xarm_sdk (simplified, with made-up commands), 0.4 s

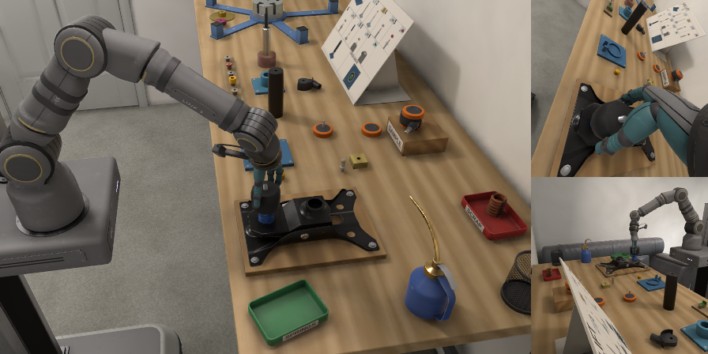R 512 -48 125, -11 -18 -98, 54 81 -21, 75, tips 13 -4 104, 20 83 105, 6 83 105. Base. Camera 396 -820 817, 11 76 -64, 99 -15 -1
arm.set_servo_cartesian([512.2, -48.2, 125.5, -167.9, 0.5, 146.6])
arm.set_gripper_position(789)
arm.move_thumb(13.1, -4.3, 104.2)
arm.move_index(20.4, 83.1, 105.1)
arm.move_middle(5.6, 83.0, 105.0)
base.move(0.0, 0.0, 0.0)

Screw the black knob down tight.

arm.set_servo_cartesian([511.5, -48.4, 124.2, -168.1, 0.5, 207.5])
arm.set_gripper_position(733)
arm.move_thumb(13.1, -0.3, 104.2)
arm.move_index(20.4, 79.1, 105.1)
arm.move_middle(5.6, 80.0, 105.0)
base.move(0.1, 0.0, 0.0)
